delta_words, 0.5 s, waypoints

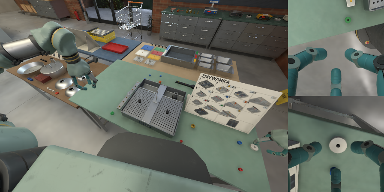R 679 599 130, 0 100 0, -66 0 -75, 52, tips 0 -34 147, 30 17 147, -29 17 147. L -301 373 378, 0 100 0, 98 0 -19, 33, tips 0 24 147, 21 -12 147, -21 -12 147. Base. Camera 661, 0 78 63, 100 0 0

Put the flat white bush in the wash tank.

R left 6 down 42 near 3 open 1t500499501i500500500m500500500 L right 0 open 1t500500500i501500500m500500500 B500500500
